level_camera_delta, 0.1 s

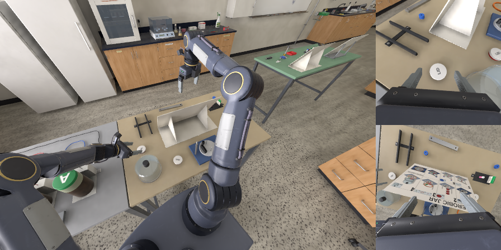R 4 380 622, -10 99 9, 70 0 71, 110. L -324 675 405, 43 72 54, 78 0 -62, 82. Base. Head -37 49. Camera 742, 0 75 66, 100 0 0

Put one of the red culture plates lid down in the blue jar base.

R500500500 L501504502500500500500 B500500500 E500500
